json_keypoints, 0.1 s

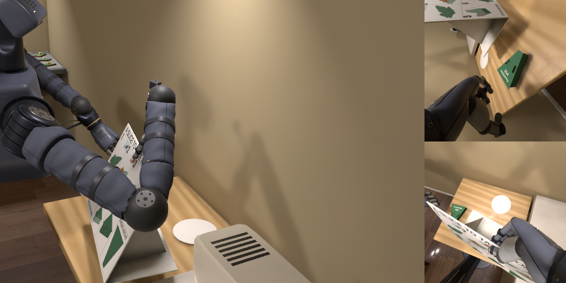R 354 -132 335, -58 38 -72, 80 7 -60, 0, tips 15 37 124, 20 50 125, 5 49 125, -12 48 121, -27 49 109. L 382 298 133, 47 22 -86, -22 97 12, 31, tips 16 -15 107, 16 -79 108, 6 -43 75, -10 -41 66, -21 -39 59. Camera 0 -1330 926, 40 83 -39, 91 -41 6
{"right": {"points": [423.5, -178.3, 421.3, 346.3, -132.9, 340.8, 362.2, -131.4, 328.8], "thumb": [15.4, 37.2, 124.1], "index": [20.4, 50.0, 125.2], "middle": [4.7, 49.2, 124.8], "ring": [-12.4, 47.6, 121.3], "little": [-27.5, 49.4, 109.5]}, "left": {"points": [326.2, 272.3, 235.5, 376.3, 322.9, 135.6, 387.8, 273.7, 129.4], "thumb": [16.1, -15.2, 107.2], "index": [15.8, -78.7, 108.0], "middle": [6.4, -43.4, 74.6], "ring": [-10.0, -40.6, 66.2], "little": [-21.1, -39.2, 59.4]}}

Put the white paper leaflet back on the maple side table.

{"right": {"points": [409.6, -138.4, 413.9, 327.1, -101.6, 334.2, 342.7, -98.4, 322.1], "thumb": [17.9, 67.2, 110.1], "index": [19.2, 30.9, 115.5], "middle": [4.3, 42.0, 121.5], "ring": [-11.6, 44.3, 119.6], "little": [-27.4, 49.4, 109.5]}, "left": {"points": [326.1, 272.7, 235.3, 376.3, 323.1, 135.4, 387.7, 274.0, 129.3], "thumb": [15.4, -14.8, 107.2], "index": [15.9, -78.1, 108.0], "middle": [6.4, -43.5, 73.8], "ring": [-10.0, -40.7, 65.9], "little": [-21.6, -39.3, 58.9]}}
